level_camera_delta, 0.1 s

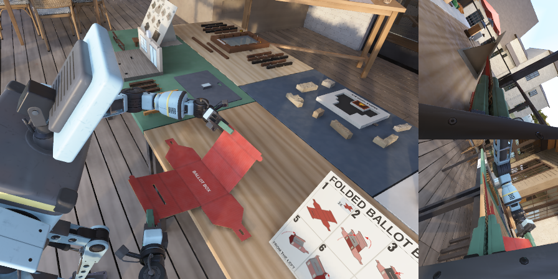R -132 737 492, -22 6 97, 13 -99 9, 3. L 135 652 828, 58 -5 -81, -57 -74 -36, 3. Base. Camera 1587, 5 64 76, 100 -8 0

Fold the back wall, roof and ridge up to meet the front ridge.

R512469508489500516497 L494497493507501488498 B500500500
